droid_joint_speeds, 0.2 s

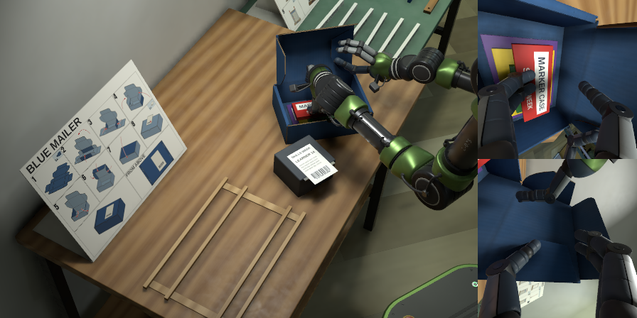R joints -27 11 79 2 -32 -21, 665 120 173, 76 65 10, -25 15 96, 52, tips 0 -35 145, 12 34 146, -12 35 147. L joints 8 4 91 46 -35 130, 651 221 85, 49 -16 -86, 81 -27 51, 67, tips 0 42 145, 12 -42 147, -12 -41 147. Torso joints 658. Base. Camera -458 1082 1444, 56 -32 -76, -50 -87 0

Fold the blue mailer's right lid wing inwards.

[0.09, -0.22, 0.34, 0.69, -0.28, -0.33, 0.58, 0.000, 0.000, 0.000, 0.000, 0.000, 0.000, 0.000, 0.000, 0.000, 0.00, 0.00, 0.00, 0.00, 0.00, 0.00, 0.34, 0.000, 0.000, 0.000, 0.000, 0.000, 0.000, 0.000, 0.000, 0.000, 0.000, 0.000, 0.000, 0.00]
